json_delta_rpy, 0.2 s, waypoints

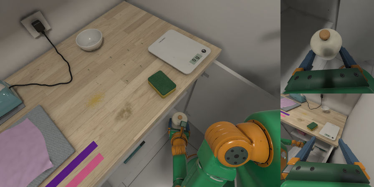R 318 -19 1142, 41 76 -50, 90 -41 11, 80. L 281 207 629, 76 -15 -63, -19 -98 1, 69. Camera -5 335 1434, 50 7 -86, -1 -100 -9

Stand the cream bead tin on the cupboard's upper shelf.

{"right": {"position": {"x": 0.4, "y": -0.2, "z": -18.2}}, "left": {"position": {"x": -0.7, "y": 0.4, "z": -17.2}, "grip": 0.83}}
